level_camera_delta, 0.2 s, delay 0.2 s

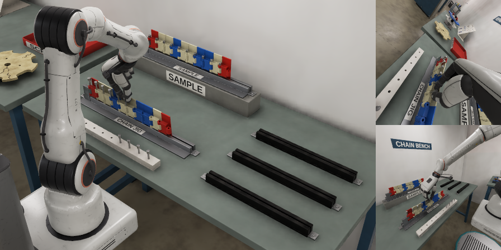R -238 980 1495, 18 98 9, -68 6 73, 0, tips 22 50 176, 23 78 179, 9 64 89, -14 61 79, -31 60 72. Base. Camera 1097, -1 60 80, 100 2 0

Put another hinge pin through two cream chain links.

R500494494500500500505t500496500i500505500m500499500r500500500l501500500 B500500500
